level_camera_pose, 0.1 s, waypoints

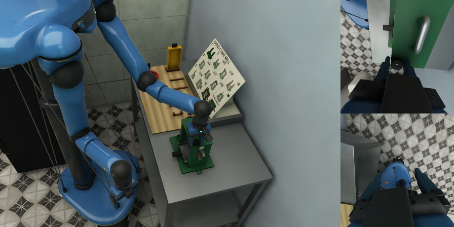R -126 1110 528, 0 100 0, -73 0 -68, 94. L 180 1031 776, -1 100 0, 98 1 21, 39. Base. Camera 1253, 4 73 68, 100 -6 0
R469778382500600500427500432094 L545758444499600500598501521039 B500500500

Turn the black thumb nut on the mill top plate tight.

R469777382 L545758444499600500595501532000 B500501500
